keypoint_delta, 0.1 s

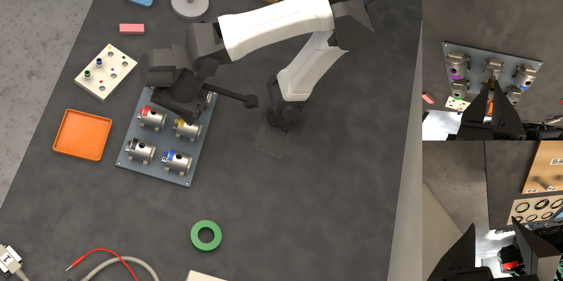R 289 1078 1333, -42 91 -4, -7 -8 -99, 75. L 119 1128 588, -16 99 2, -25 -2 -97, 11. Camera 1205, 13 89 43, 99 -14 0

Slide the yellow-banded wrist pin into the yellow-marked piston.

R500500500 L511505496485496516479495497
